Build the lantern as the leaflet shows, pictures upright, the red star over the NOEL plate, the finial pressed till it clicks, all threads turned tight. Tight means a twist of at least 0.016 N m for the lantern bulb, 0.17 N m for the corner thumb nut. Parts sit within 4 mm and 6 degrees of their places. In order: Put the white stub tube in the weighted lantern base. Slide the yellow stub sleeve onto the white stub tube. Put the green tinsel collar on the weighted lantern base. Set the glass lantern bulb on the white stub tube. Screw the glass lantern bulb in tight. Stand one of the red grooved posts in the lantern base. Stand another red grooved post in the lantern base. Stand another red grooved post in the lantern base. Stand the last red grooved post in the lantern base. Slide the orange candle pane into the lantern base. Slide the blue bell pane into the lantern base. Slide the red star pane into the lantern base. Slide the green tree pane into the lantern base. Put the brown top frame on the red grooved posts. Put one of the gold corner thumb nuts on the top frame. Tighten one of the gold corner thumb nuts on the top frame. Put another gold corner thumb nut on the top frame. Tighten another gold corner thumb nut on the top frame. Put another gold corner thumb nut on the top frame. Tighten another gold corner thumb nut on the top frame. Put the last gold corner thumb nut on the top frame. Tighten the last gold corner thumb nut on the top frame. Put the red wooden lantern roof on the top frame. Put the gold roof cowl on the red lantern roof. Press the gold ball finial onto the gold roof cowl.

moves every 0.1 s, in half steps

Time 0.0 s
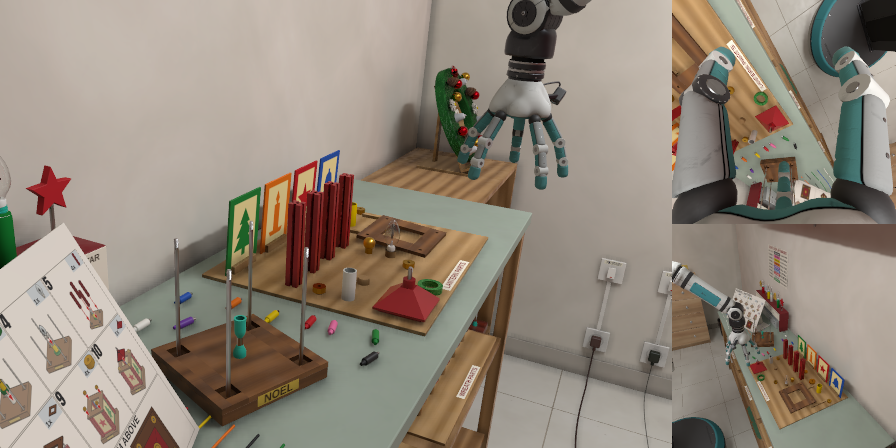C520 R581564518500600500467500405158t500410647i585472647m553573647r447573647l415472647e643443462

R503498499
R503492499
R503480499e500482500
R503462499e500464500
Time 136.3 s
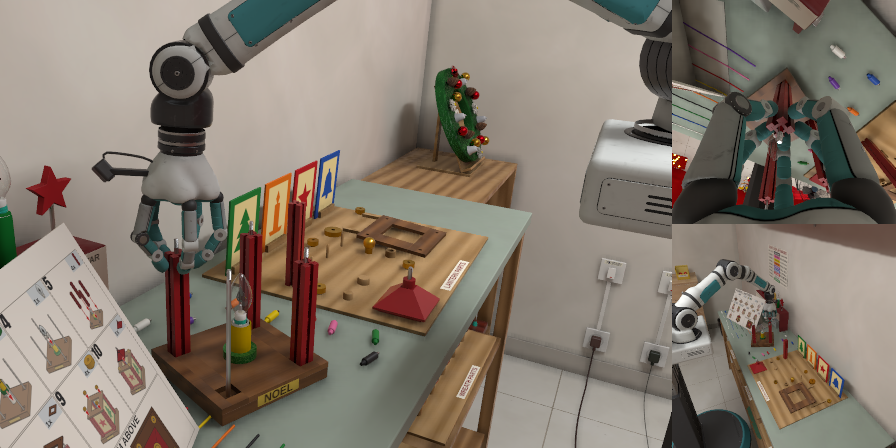C520 R454586451497600497573504568031t500473646i522493645m513518645r487518645l478493645e543471459

R505442503t500495501i508497502r494508502l492497502
R514420523500498500500m503504501l496499501
R526416546500494500500t500501500i501500500
R541444579500488500500
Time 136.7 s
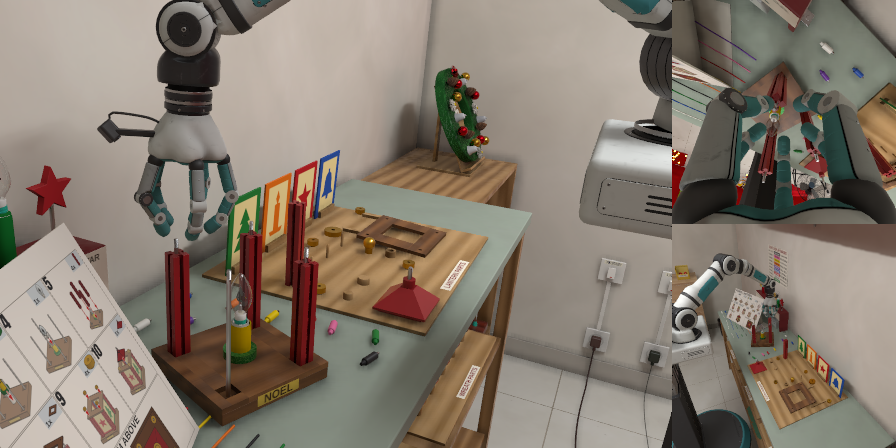C520 R456572456497600497571504570047t500467647i530490647m518525647r481525647l470490647e549461462

R555480606503482499500
R562500622503480499500
R562504622501480498500
R563506620501482498500
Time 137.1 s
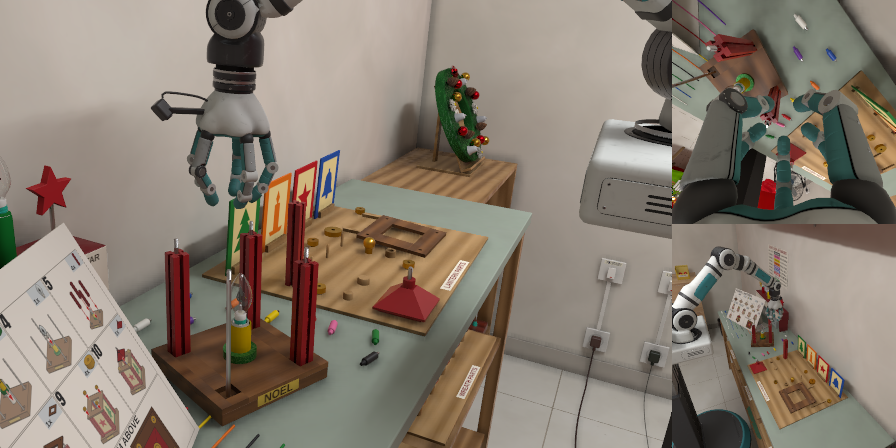C520 R468570480498600497561503579047t500468647i530490646m518525647r481525647l469490647e556452472

R563508620504482498500
R563510620504480498500
R561510619503480499500
R562506617503482499500
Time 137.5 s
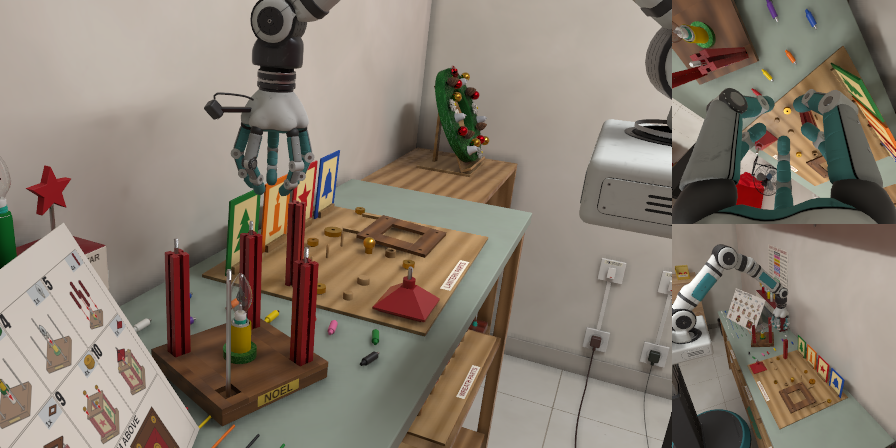C520 R482572505499600499549502587047t500468647i530490646m518525647r481525647l469490647e562449483

R557504607503484499500
R540520573501488498500
R519534537501494498500
R506526513
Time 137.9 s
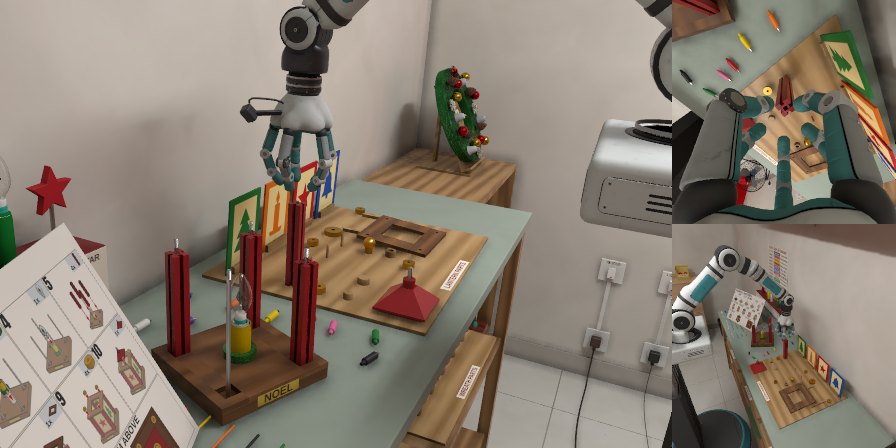C520 R490577521500600499541501591048t500468647i530490646m518525647r481525647l469490647e563450490

R503508502
hold
hold
R502498501
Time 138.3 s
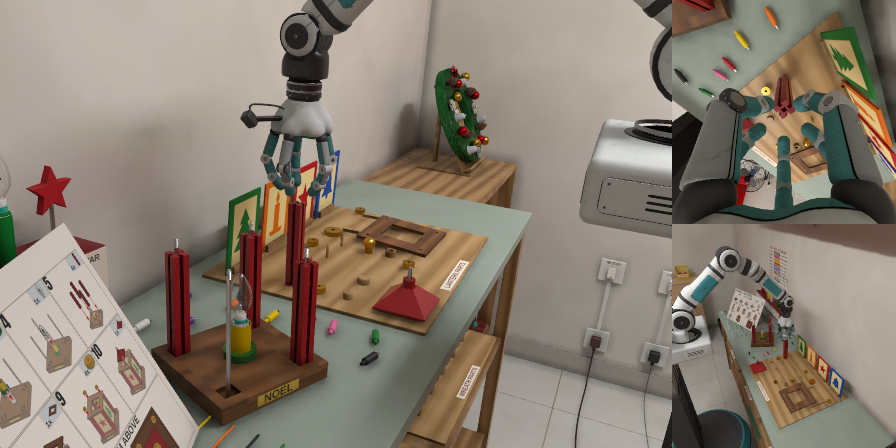C520 R490578521500600500541500591048t500468647i530490646m518525647r481525647l469490647e563450491

hold
hold
R500498500
hold
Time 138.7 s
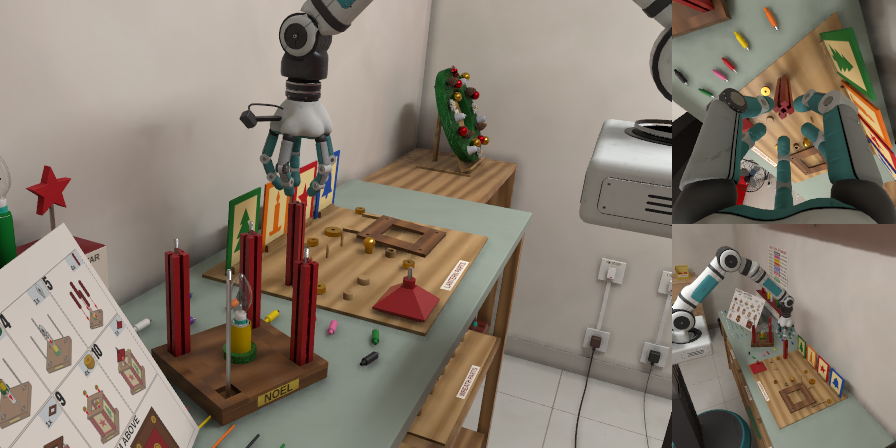C520 R490578521500600500541500591048t500468647i530490646m518525647r481525647l469490647e563450491

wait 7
R504498500
hold
hold
hold
hold
hold
hold
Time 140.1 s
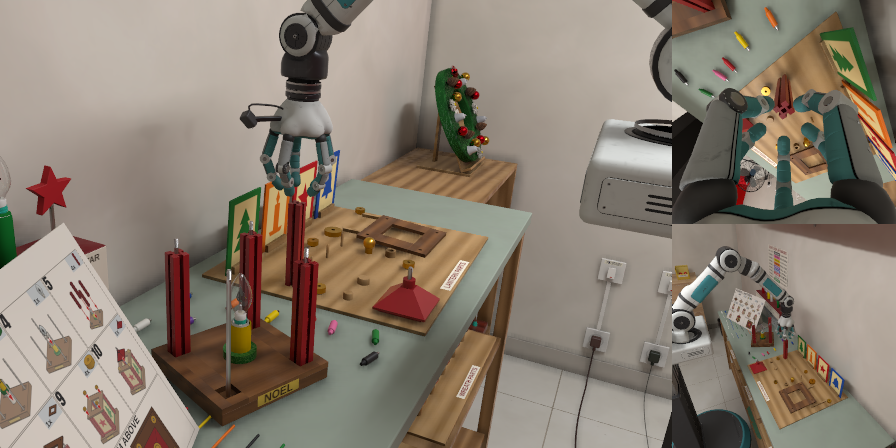C520 R490578521500600500541500591048t500468647i530490646m518525647r481525647l469490647e563450491

R504522500t500502499i498501499m498498499r502498499l502501499
R504544500500498500500t500505498i494502497m496494497r505494497l507502497
R502550501t500501500i499500500m499499500r501499500l502500500
R502540501t500503500i496501499m497496499r503496499l505501499
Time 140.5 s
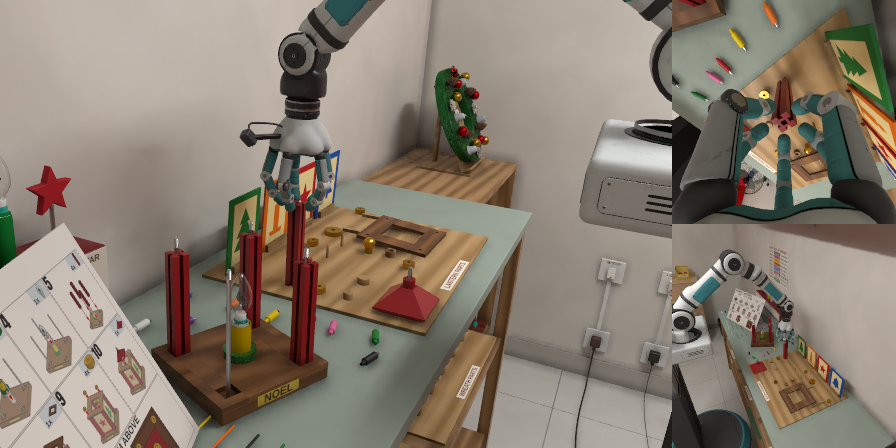C520 R490587521500600500541500591041t500470646i527491645m516522645r484522645l473491645e560454492

R504524500t500498502i503499502m502503502r498503502l497499502
R504506500t500499501r498503501
hold
hold
Rt500502500i499501500m499498500r501498500l502501500
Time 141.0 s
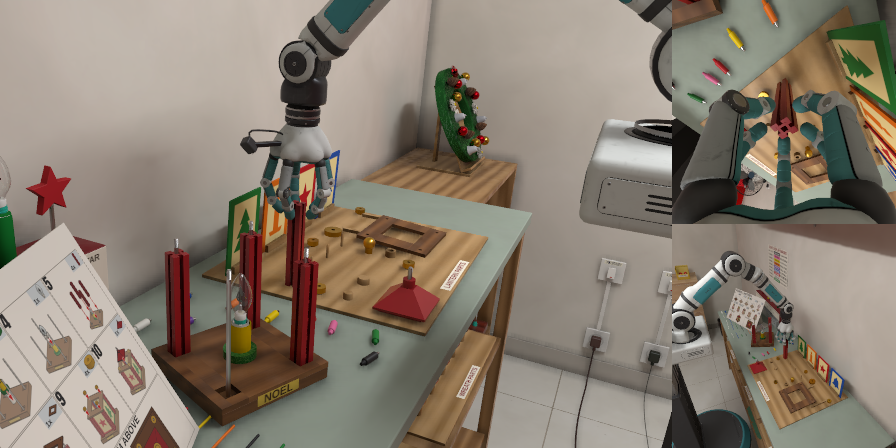C520 R490589521500600500541500591045t500470647i529490647m518524647r482525647l471490647e559455492

Rt500506500i495502500m497495500r503495500l505502500
Rt500509500i492503500m495492500r505493500l509503500
Rt500511500i490503500m493491500r507491500l511503500
Rt500511500i489503500m493491500r507490500l512504500
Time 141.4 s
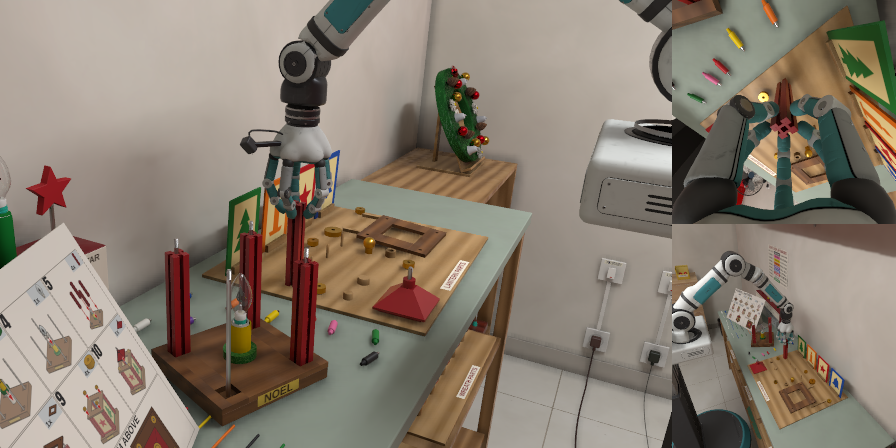C520 R490589521500600500541500591029t500478647i523493647m514518647r486519647l478493647e559455492

Rt500506500i495502500m496495500r503496500l506502500
Rt500503499i498500499m498497499l503501499
R502496501t500510494i488504493m492488492r508489492l511504493
R502478501t500517489i479507486m486480485r514480485l521506486
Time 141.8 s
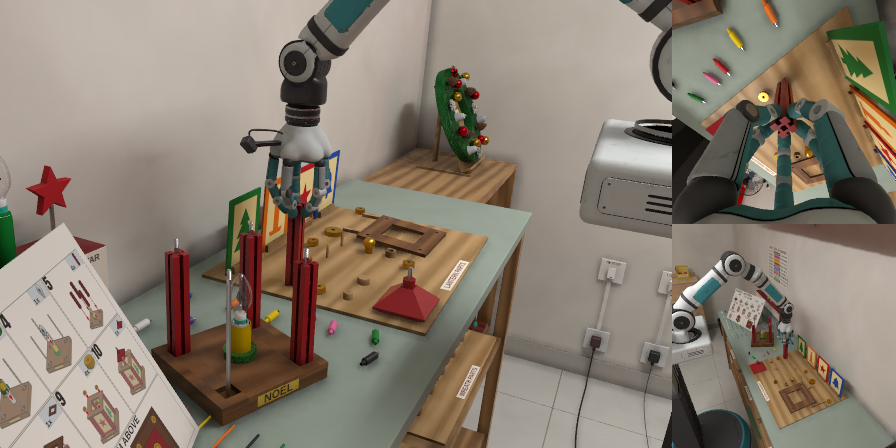C520 R490588521500600500541500591023t500481648i519494647m511516648r488517648l483495647e559455492

R504452498t500521487i475508483m484477481r516477482l525508483
R503424488500502500500t500522486i473509481m484476480r516475480l526508481
R498408473500504500500t500522486i473508482m487475481r512475482l527508481
R492406444500508500500l527507481
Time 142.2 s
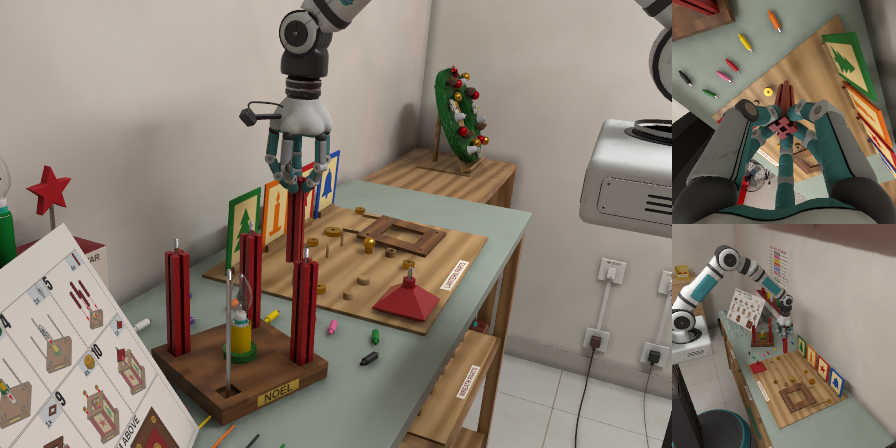C520 R490574518500600500542500591018t500482647i518495645m508515646r493515645l484495646e565448489

R489414418500510500500i473507482m488475482r510475483
R489418407498512499500
R489416407498512499500
R488416408498510499500i474505483m489475482r509475484
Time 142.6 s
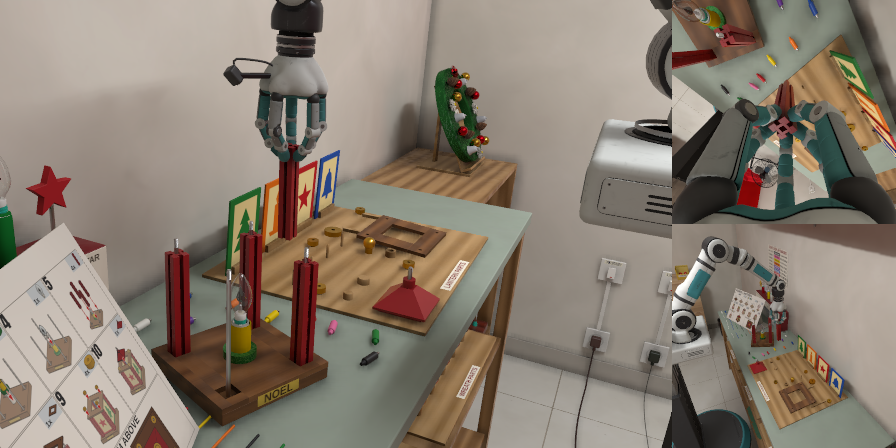C520 R487556500500600500549500587018t500481647i517496645m508514646r493515645l484495646e571440478

R488416408500510500500
R488418408500512500500
R488422404498512499500t500523486i473505483m490475483r508475484l527508480
R488438397498512499500
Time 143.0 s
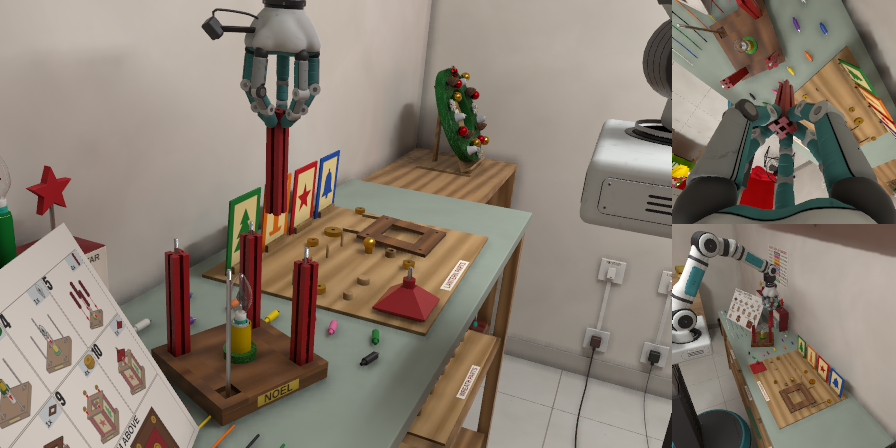C520 R483539479500600500556500583018t500481647i517496645m508514646r493514645l484495646e577435470

R486456388498514499500
R484474383500516500500t500524485i473505482m490476483r506475484l528509480
R484486380499516502500
R483490377497514501500i473504482m491476483
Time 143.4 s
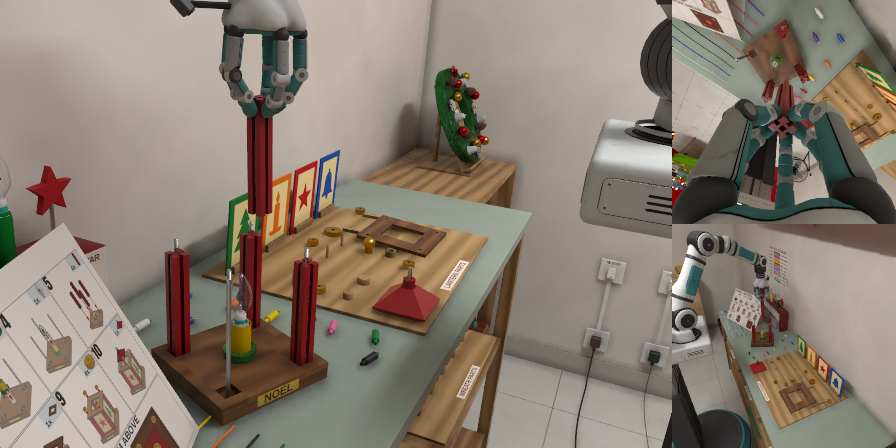C520 R479533454500600501565500576018t500481647i517496646m508514646r493514645l484495646e575436462

R484490380498514499500
R486496388500514500500m492476484r505475485l528509479
R488506404499512502500
R493524442
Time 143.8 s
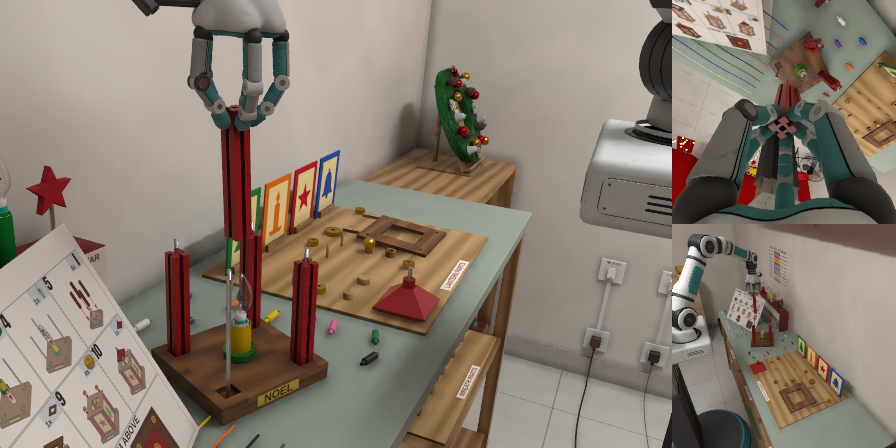C520 R475533430500600501572499569018t500481647i517496646m508513646r493514645l484495646e570440453

R501536479
R504528500m493476485r503475486
hold
hold
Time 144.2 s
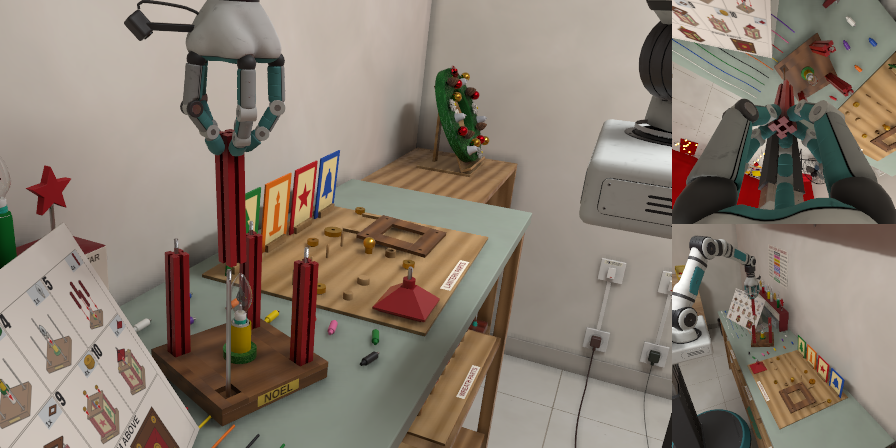C520 R475538427500600500573500569018t500481647i517496646m508513646r492514645l484495646e569442451

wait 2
Ri472504482m494476486r502475486
hold
Rt500525484m495476485r501475486l529510478
hold
